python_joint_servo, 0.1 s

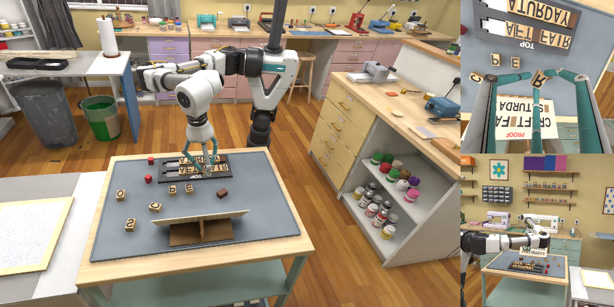R joints 94 49 -74 102 100 -103 -30, 587 -227 125, -8 11 -99, 8 99 10, 34, tips 0 -21 198, 23 10 199, -22 10 199. Torso joints 291. Base. Camera 1223 -127 721, -78 -2 -63, -8 99 6
arm.servo_j([1.647, 0.853, -1.283, 1.780, 1.747, -1.806, -0.529])
arm.gripper.move(0.034)
arm.move_thumb(0.000, -0.021, 0.198)
arm.move_index(0.023, 0.010, 0.199)
arm.move_middle(-0.022, 0.010, 0.199)
torso.move(0.291)
base.move(0.000, 0.000, 0.000)

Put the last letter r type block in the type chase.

arm.servo_j([1.625, 0.996, -1.251, 1.823, 1.783, -1.867, -0.785])
arm.gripper.move(0.019)
arm.move_thumb(0.000, -0.020, 0.198)
arm.move_index(0.014, 0.009, 0.197)
arm.move_middle(-0.014, 0.008, 0.197)
